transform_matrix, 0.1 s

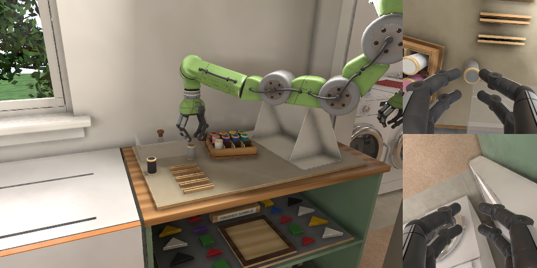R 708 -52 81, 22 20 -96, -27 95 14, 24, tips 18 -20 147, 18 20 147, -18 20 147, -18 -20 147. L 214 743 107, 0 -1 -100, -64 77 -1, 24, tips 19 20 146, 18 -20 147, -18 -20 147, -18 20 146. Base. Camera -746 435 494, 90 26 -35, 28 -96 1
right matrix: -0.939 -0.266 0.218 0.708 -0.225 0.954 0.197 -0.052 -0.261 0.136 -0.956 0.081; gripper: 0.024; thumb: 0.018 -0.020 0.147; index: 0.018 0.020 0.147; middle: -0.018 0.020 0.147; ring: -0.018 -0.020 0.147
left matrix: -0.767 -0.641 0.003 0.214 -0.641 0.767 -0.009 0.743 0.004 -0.008 -1.000 0.107; gripper: 0.024; thumb: 0.019 0.020 0.146; index: 0.018 -0.020 0.147; middle: -0.018 -0.020 0.147; ring: -0.018 0.020 0.146
base: 0.000 0.000 0.000

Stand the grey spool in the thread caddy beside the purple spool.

right matrix: -0.939 -0.266 0.219 0.708 -0.225 0.954 0.197 -0.053 -0.261 0.136 -0.956 0.081; gripper: 0.023; thumb: 0.018 -0.020 0.146
left matrix: -0.761 -0.649 -0.003 0.212 -0.649 0.761 -0.005 0.747 0.005 -0.002 -1.000 0.104; gripper: 0.023; thumb: 0.019 0.019 0.146; middle: -0.018 -0.019 0.147
